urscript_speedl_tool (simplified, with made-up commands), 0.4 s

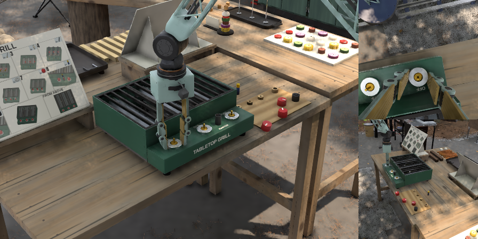R -33 933 1440, 0 100 0, -94 0 -35, 53. Base. Camera 1043, -1 51 86, 100 2 0

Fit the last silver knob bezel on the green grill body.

speedl(in_tool([0.000, 0.000, 0.001, 0.00, 0.00, 0.00]), a=5)
rq_move(162)
set_base([0.000, 0.000, 0.000])
